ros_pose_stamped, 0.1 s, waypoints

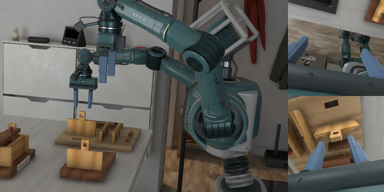R 596 -293 1064, 0 -1 -100, 100 0 0, 48. L 377 335 1313, 0 0 -100, 0 -100 0, 110. Base. Camera 125 1651 1545, 11 -97 -21, -99 -12 7
right_pose: {position: {x: 0.5964, y: -0.2932, z: 1.0643}, orientation: {x: 0.708, y: 0.706, z: -0.004, w: 0.002}}
right_gripper: {position: 0.0477}
left_pose: {position: {x: 0.3774, y: 0.3352, z: 1.3128}, orientation: {x: 1.000, y: 0.000, z: 0.001, w: 0.000}}
left_gripper: {position: 0.1100}
base: {forward: 0.0000, left: 0.0000, turn_left: 0.000}

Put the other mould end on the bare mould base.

right_pose: {position: {x: 0.5968, y: -0.2928, z: 1.0441}, orientation: {x: 0.706, y: 0.708, z: 0.001, w: 0.001}}
left_pose: {position: {x: 0.3776, y: 0.3351, z: 1.3132}, orientation: {x: 1.000, y: 0.000, z: 0.001, w: 0.000}}
base: {forward: 0.0004, left: 0.0005, turn_left: 0.000}
